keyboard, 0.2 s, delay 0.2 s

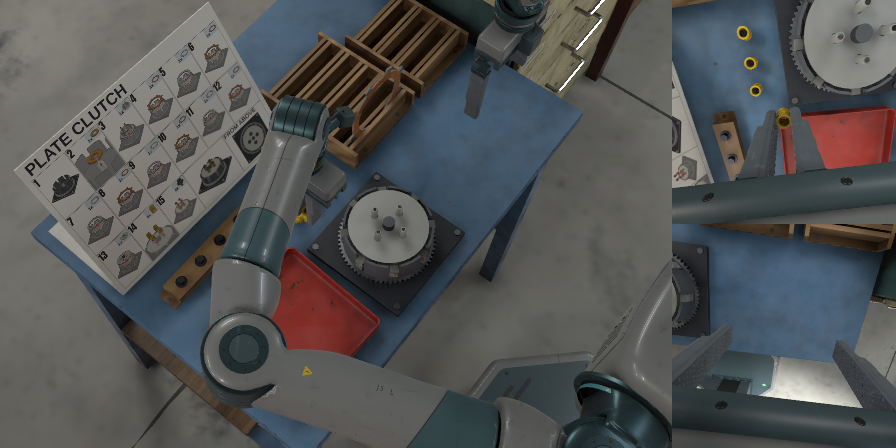R 271 1162 836, 0 100 0, 63 0 77, 128. L -44 1243 636, 1 100 -1, 78 -1 -63, 17. Camera 2140, 0 90 44, 100 0 0

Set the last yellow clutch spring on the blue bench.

L> a5 f27 w1 x6
